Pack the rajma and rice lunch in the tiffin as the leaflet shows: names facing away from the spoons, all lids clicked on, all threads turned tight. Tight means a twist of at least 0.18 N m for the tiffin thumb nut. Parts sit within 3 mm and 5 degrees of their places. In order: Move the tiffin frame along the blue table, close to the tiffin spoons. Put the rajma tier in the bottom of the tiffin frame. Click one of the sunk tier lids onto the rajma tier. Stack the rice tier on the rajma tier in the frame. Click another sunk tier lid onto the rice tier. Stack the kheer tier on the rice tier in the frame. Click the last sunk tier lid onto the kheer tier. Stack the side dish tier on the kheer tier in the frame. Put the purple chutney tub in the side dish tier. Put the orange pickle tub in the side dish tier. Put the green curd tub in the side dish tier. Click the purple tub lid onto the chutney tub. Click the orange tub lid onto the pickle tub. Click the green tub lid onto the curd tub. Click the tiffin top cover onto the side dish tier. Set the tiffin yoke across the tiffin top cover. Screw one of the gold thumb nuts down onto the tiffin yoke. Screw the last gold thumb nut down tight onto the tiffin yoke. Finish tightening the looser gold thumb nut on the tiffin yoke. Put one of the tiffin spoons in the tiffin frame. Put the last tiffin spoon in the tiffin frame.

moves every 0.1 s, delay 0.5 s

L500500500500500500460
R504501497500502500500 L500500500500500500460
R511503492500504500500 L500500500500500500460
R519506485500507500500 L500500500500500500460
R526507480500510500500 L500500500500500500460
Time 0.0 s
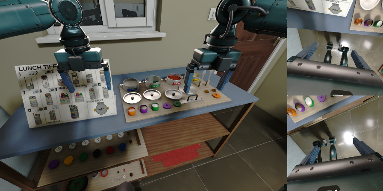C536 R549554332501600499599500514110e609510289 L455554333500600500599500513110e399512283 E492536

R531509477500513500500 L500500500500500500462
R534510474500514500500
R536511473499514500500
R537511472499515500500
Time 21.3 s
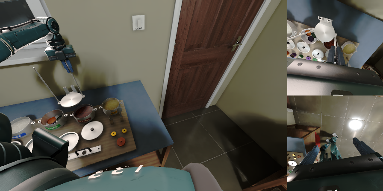C543 R611562251499600499563500422110e627539185 L407583388501600500591500540006e396532313 E523543

L554498511500502502500e534497519
L554497511e536495517
L553498510500502501500e539497516
L553497510e543499515
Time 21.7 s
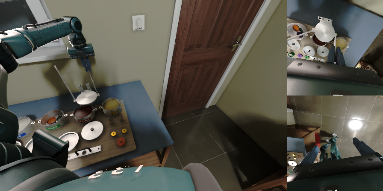C543 R611562251499600499563500422110e627539185 L429583393501600500592499539006e405530321 E523543

L553497510500501502500e546499513
L553498508500501502500e549499510
L554498505500502502500e550501507
Re500502501 L553499500e547503503
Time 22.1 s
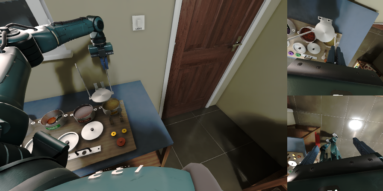C543 R611563251499600499563500422110e627540185 L452583397501600500593500537006e421529329 E523543

L553498493500501501500e539501500
L551500487500501501500e531500498
L549499479e519495498
L544501470500501502500e507495498
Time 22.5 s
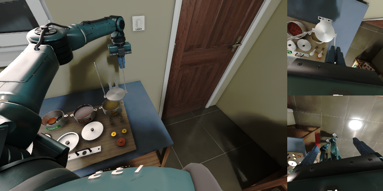C543 R611563251499600499563500422110e627540185 L475584401500600499594500535006e441531334 E523543

L538501462e497494498
L532501457e493493498
L527501454e491493498
L523502451e491494498
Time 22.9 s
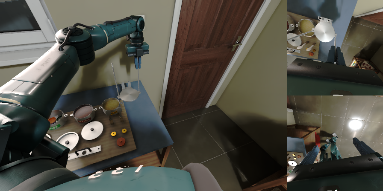C543 R611563251499600499563500422110e627540185 L497585396501600500594499533006e453531334 E523543

L521501450e493494498
L520502449e497494498
L519506452e503497499
L518511457e506498499
